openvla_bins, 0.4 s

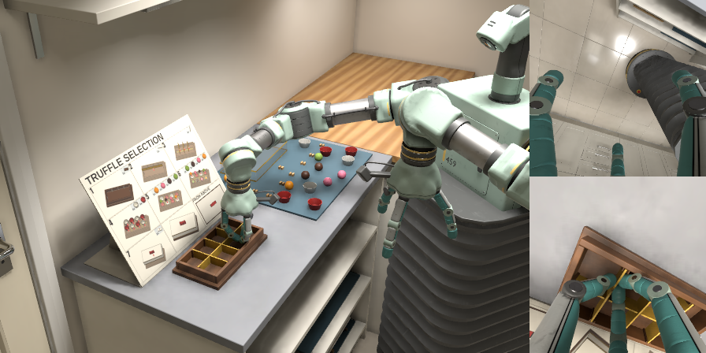R -63 157 1525, 2 86 51, -49 45 -74, 3, tips 0 -11 147, 7 5 147, -7 5 146. L 267 99 1084, 0 87 50, -40 -46 79, 142, tips 0 82 147, 71 -41 147, -71 -41 147. Base. Camera 1786, 0 -87 -50

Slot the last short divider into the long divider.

128 129 128 128 128 128 30 128 124 128 133 130 128 122 130 129 128 128 128 128 128 128 255 128 128 128 128 128 128 128 128 128 128 128 128
